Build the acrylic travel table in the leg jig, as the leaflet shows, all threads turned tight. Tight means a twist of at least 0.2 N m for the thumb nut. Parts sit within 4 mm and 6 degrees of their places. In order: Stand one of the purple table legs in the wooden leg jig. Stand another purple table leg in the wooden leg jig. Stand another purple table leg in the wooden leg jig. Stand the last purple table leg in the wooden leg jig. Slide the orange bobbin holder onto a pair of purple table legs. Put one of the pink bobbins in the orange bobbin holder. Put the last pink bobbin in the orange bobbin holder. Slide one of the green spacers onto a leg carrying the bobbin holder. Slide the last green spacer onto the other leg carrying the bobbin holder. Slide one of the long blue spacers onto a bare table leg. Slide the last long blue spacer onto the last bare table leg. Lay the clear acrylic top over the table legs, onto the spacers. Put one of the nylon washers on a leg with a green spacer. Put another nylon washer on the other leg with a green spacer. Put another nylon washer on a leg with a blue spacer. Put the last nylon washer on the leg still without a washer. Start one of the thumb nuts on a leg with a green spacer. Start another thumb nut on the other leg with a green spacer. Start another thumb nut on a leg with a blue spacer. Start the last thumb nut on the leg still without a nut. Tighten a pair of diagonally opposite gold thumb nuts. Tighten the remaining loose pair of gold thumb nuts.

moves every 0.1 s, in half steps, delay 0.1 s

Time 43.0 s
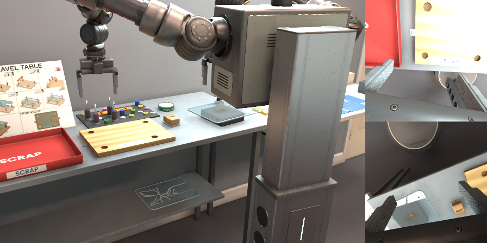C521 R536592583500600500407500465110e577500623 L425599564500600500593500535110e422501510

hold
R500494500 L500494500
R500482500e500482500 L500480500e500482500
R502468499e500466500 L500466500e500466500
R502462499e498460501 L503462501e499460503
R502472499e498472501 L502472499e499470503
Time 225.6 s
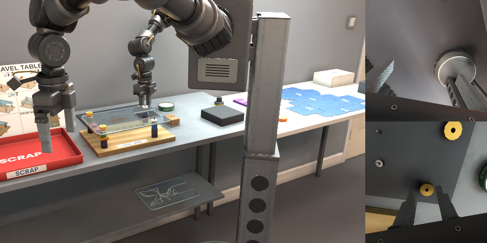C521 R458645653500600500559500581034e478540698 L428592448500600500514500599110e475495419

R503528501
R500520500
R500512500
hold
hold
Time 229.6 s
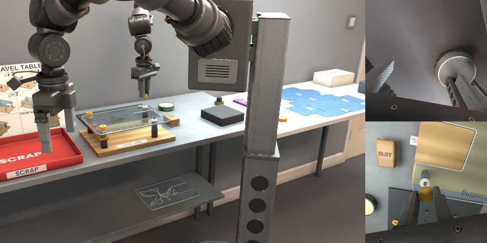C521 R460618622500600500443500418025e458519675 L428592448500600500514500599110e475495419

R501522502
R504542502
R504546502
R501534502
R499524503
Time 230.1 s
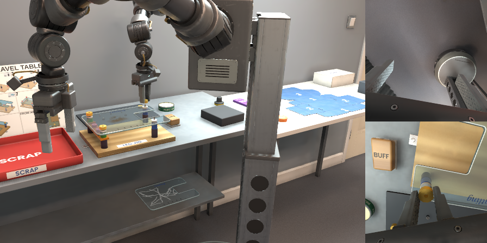C521 R461625623500600500443500418025e457525675 L428592448500600500514500599110e475495419

R501518502
hold
hold
R500502500
hold
hold
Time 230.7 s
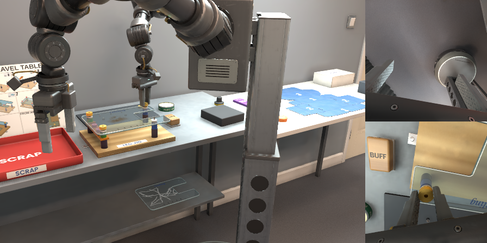C521 R461628623500600500443500418025e457529675 L428592448500600500514500599110e475495419

R500504500500548500500
R500504500500596500500e498500497
R500504500500624500500
R500504500500626500500
R500504500500626500500e499504498
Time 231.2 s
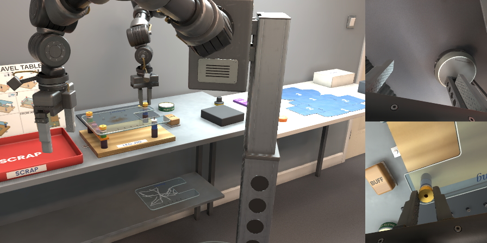C521 R461628623500600501403500478025e456529675 L428592448500600500514500599110e475495419

R500504500498626501500
R500504500498628501500e501500502
R500504500500628500500
R500504500500626500500
R500504500500626500500e499502498
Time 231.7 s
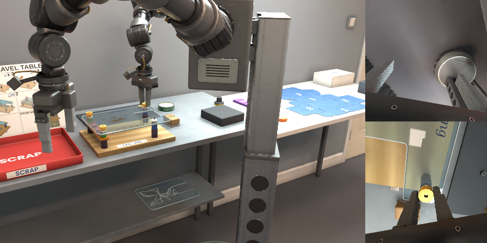C521 R461628623500600500427500568025e457528675 L428592448500600500514500599110e475495419

R500504500500626500500
R500504500500626500500
R500504500500628500500e500504500
R500504500500626500500
R500504500500626500500e499498498
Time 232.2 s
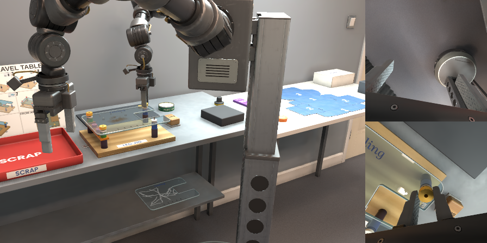C521 R461628623500600500526500597025e457529675 L428592448500600500514500599110e475495419

R500504500500626500500
R500504500500626500500
R500504500500628500500
R500504500500626500500e499502498
R500504500500626500500
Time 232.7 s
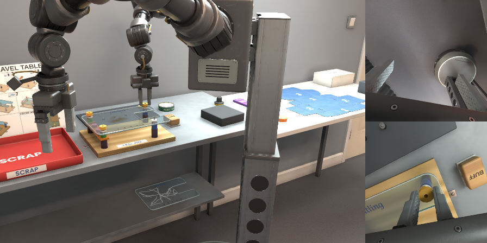C521 R461628623500600500599500513025e457529675 L428592448500600500514500599110e475495419

R500504500500628500500
R500504500500626500500e499502498
R500504500500626500500
R500504500500622500500
R500504500500608500500e499504498
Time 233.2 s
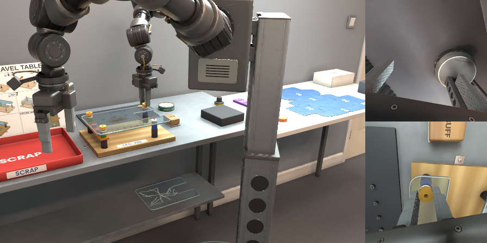C521 R461628623500600500558500419025e457529675 L428592448500600500514500599110e475495419

R500504500500586500500
R500504500500550500500
hold
hold
hold
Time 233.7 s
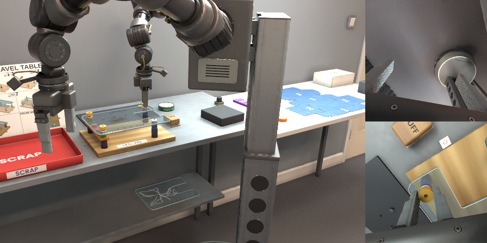C521 R461628623500600500522500402025e457529675 L428592448500600500514500599110e475495419

R500504500500502500510
R500504500500502500509
R500504500500500500500
hold
R500500500
hold
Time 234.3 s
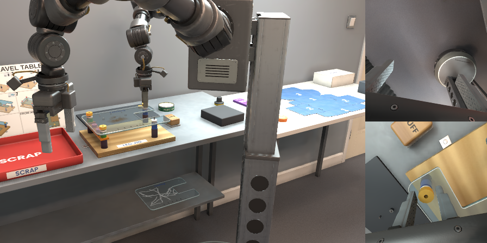C521 R461629623500600500522500402034e457529675 L428592448500600500514500599110e475495419

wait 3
R500480504
R499462510500498500500
R497462521500484500500
R494480535500466500500
R488498555500446500500e540492548
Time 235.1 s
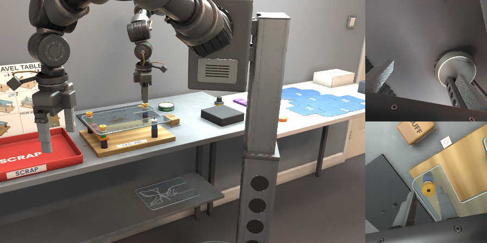C521 R460623625500600500529500404034e460524680 L428592448500600500514500599110e475495419

R487508568500436500500e548498557
R488512560500446500500
R492512543500464500500
R492520543500468500500
R489524553500462500500
